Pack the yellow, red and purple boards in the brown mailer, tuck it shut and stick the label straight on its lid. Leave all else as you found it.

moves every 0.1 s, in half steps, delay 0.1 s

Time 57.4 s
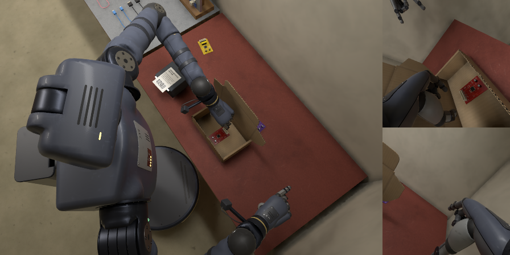C572 R558720255534591526573458554072t515488623i515605624m506544575r490540566l478539560e471725185 L520755338520597513439502579027t515482624i515424625m506457574r490459564l478460558e456689415

L421492581500476508500l501500501
L429494585500474510500
L436494590500472510500l501500501
L443494596500470510500
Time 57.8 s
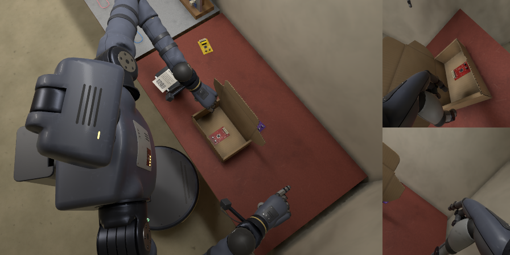C572 R558719256534591526573458554072t515488623i515605624m506544575r490540566l478539560e471725185 L503753356511598515425498567027t515483624i515424625m506457574r490459566l479461559e438674422

L450496601500470510500
L462500605500468510500
L471502609502466508500
L483502610504466507500
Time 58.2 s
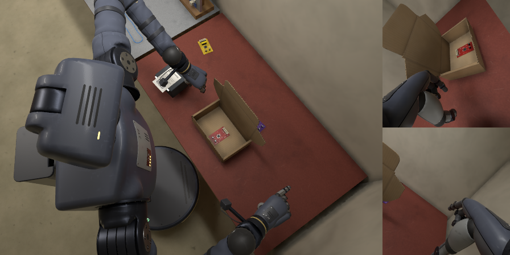C572 R558719256534591526573458554072t515488623i515605624m506544575r490540566l479539560e471725185 L493753377500599517412492548027t515483624i515424625m506457574r490459566l479461559e426655423

L492504612504464507500t500501500i500498500
L502504612506464507500
L510506612507464505500
L518508611507462503500t500501500
